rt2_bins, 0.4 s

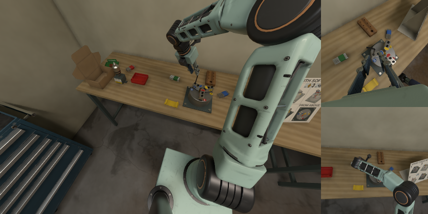R 578 125 1079, 35 -43 -83, -45 -86 26, 30. Base. Camera -13 157 1517, 52 17 -84, 31 -95 0

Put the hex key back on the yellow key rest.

0 124 132 120 130 87 87 200 128 128 128
